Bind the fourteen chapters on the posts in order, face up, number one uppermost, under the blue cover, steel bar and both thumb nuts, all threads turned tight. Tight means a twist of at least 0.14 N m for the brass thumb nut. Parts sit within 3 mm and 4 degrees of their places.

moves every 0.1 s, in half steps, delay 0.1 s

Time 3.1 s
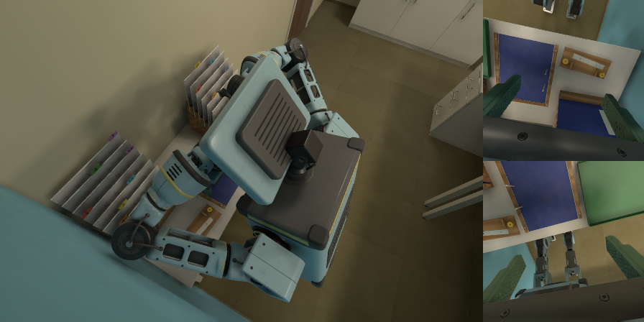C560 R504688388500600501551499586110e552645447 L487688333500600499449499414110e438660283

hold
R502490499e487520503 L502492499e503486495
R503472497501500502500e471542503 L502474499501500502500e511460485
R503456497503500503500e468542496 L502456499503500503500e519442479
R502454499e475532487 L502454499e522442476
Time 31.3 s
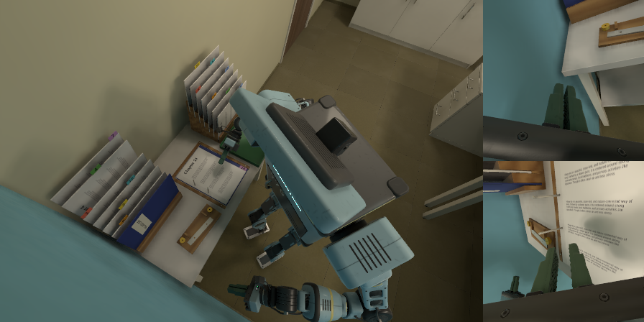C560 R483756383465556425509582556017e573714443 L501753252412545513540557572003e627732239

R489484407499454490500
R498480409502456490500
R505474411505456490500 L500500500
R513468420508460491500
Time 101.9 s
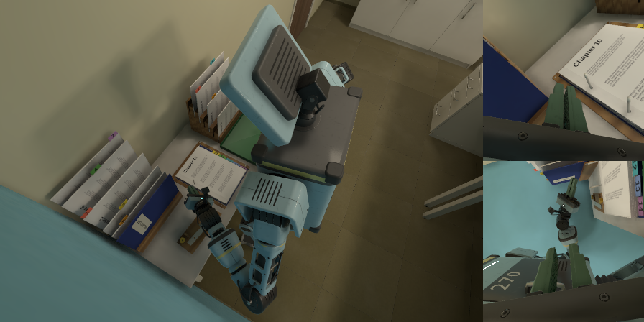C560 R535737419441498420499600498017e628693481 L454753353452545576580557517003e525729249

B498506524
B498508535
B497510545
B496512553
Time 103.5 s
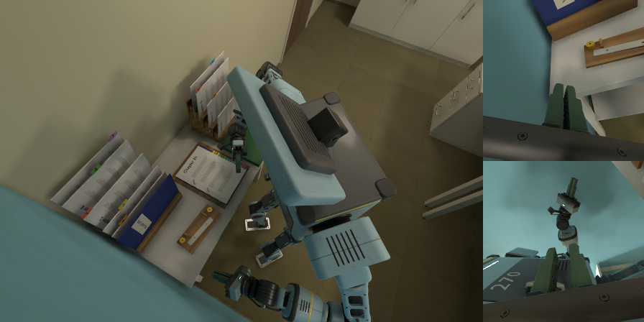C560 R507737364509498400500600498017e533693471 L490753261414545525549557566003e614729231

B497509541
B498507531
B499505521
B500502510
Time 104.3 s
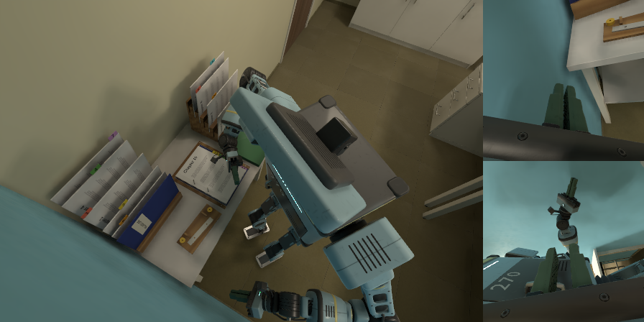C560 R506737354521498402501600498017e521693464 L502753249412545514540557571003e627729235

R489490496503500503500e498496501 L492500515500502500500
R476482494508498509500e494490502 L480500535500504500500
R467478492513496518500e481480503 L469502559501510502500
R459478493519494526500e467468502 L458504580503516503500
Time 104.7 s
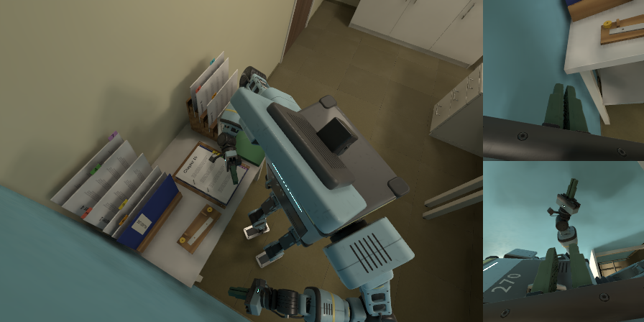C560 R503734353522503403496600502017e519691465 L499753255412545516542557571003e622733238

R451478492525492532500e460460503 L447502598501524504500
R444478493527492535500e456456501 L442504610501530504500
R435476498527490535500e455460497 L442504613503532503500
R426474503527488535500e455464494 L443502615503532503500
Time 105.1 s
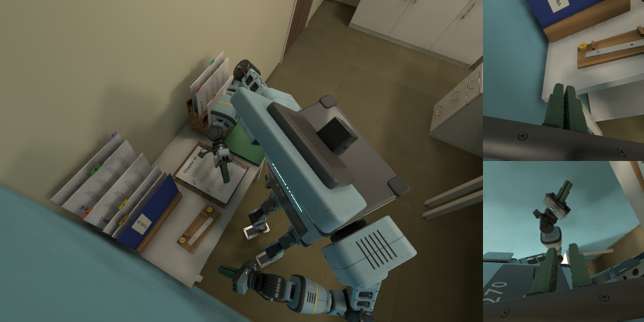C560 R491729352525526407471594519017e509682465 L488754277415542533553558562003e605741240

R420470505528490536500e454464489 L446502615501532502500
R416468506530490535500 L447502617501532502500
R417464505531490534500 L449500615500532500500
R416460503531490534500 L449498615500530500500
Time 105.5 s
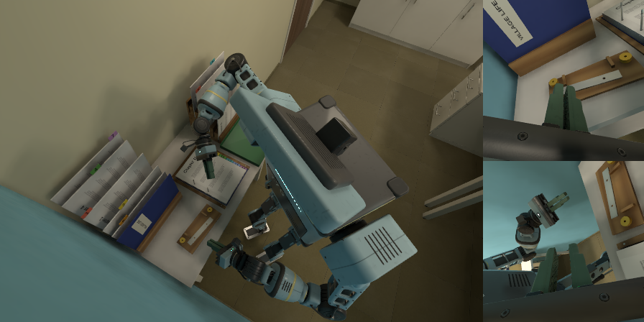C560 R474723353522553418446577535017e498673462 L476754302425540553565558549003e584744245

R419458501531492534500 L450498614499530498500e395494532
R421456497532492531500 L452496613497530497500e394486533
R421454494532492531500 L453494614496528498500e393480541
R421456491533492532500 L454498613495526497500
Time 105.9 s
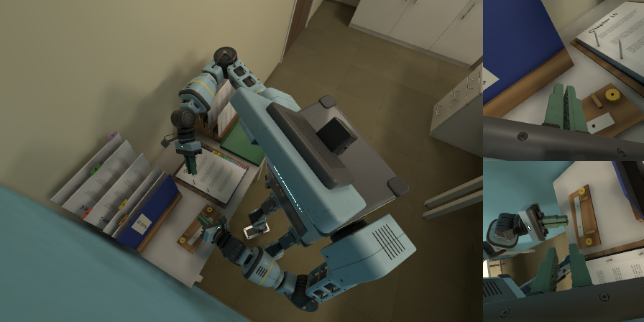C560 R456713353511575435427551546017e485660454 L465754328439541567575558532003e561742253

R423456490533492532500 L458496602496522495500
R422456485533494532500 L463494589497518497500
R428462483532494531500 L471498564499510498500
R434472485528494526500 L481500543499504498500
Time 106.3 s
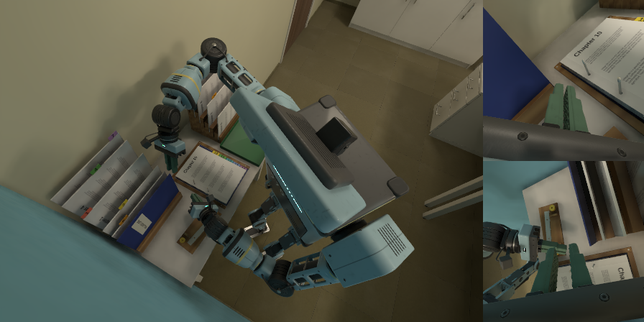C560 R438703350494590456416519550017e475643441 L457753349451544575580557518003e545736265

R447490487521496521500 L490500519
R460508490517496517500
R476524494511498509500 L502500499500500500500
R489530496504500505500
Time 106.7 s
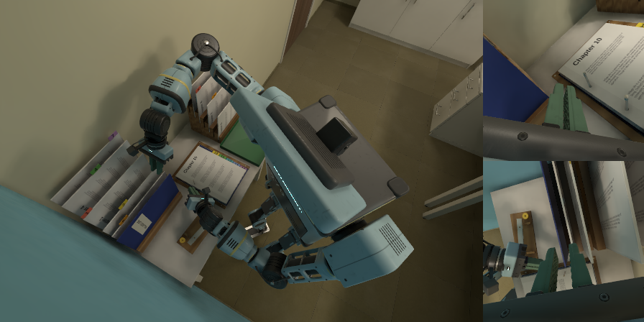C560 R428703348482594471413499548017e470637432 L455753353452545575580557518003e543736268

R496520498 L500500500
R500506500
R500500500
hold
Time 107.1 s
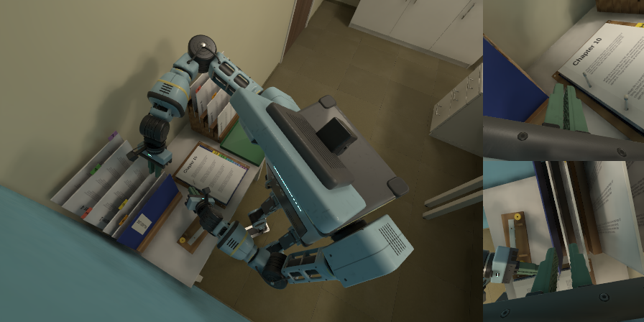C560 R427706347481594471413497549017e469637431 L455753353452545575580557517003e543736268

R499502498500500500496
R496510493
R491520487
R486532480500500497500
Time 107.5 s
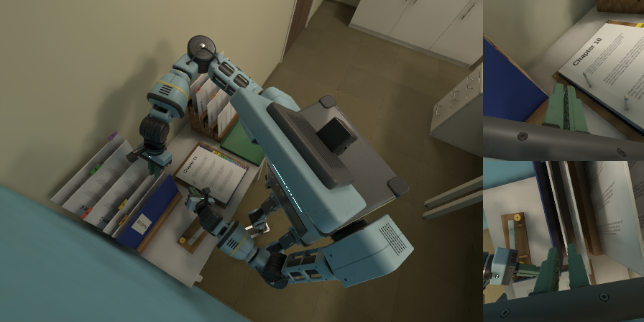C560 R426708346481594471413497549013e468637429 L455753353452545575580557517003e543736268

R482538473499498496500
R482538473
R486534478499500498500
R487536482
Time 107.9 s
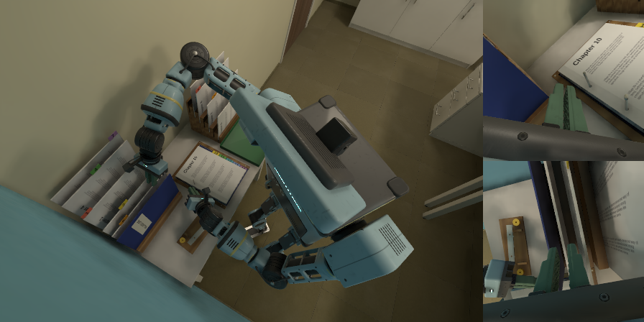C560 R422716340483594471412500548013e463639422 L455753353452545575580557517003e543736268

R488538484e483522480
R488538484e485518479
R490534485e487512479
R491528487
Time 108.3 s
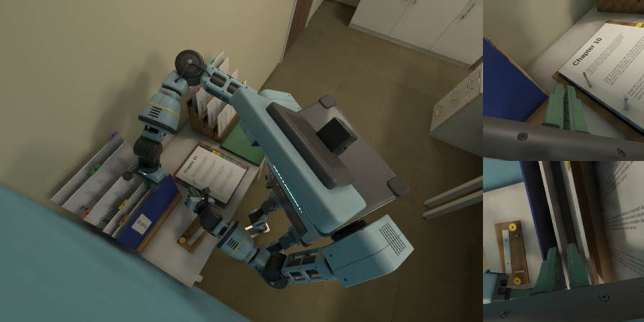C560 R420725337484594471412500548013e460642417 L455753353452545575580557517003e543736268

R494524490
R496514495
hold
hold
